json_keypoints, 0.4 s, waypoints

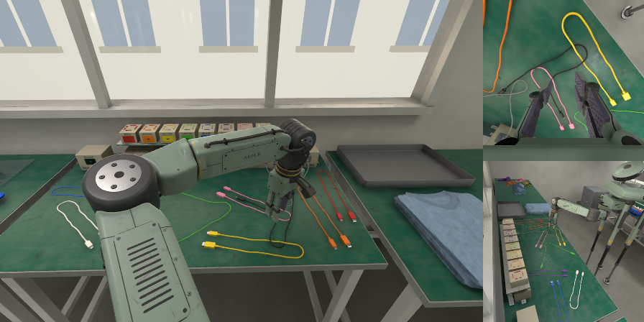R 737 34 92, 6 8 -100, -83 57 -1, 40. Base. Camera 243 22 568, 82 21 -54, 25 -97 0
{"arm": {"points": [729.5, 25.2, 211.0, 761.7, 17.5, 91.9, 712.3, 51.4, 91.4]}, "base": [0.0, 0.0, 0.000]}

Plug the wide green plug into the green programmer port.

{"arm": {"points": [691.0, 113.6, 205.4, 720.8, 128.1, 86.2, 660.9, 128.9, 86.4]}, "base": [0.3, 0.1, 0.000]}
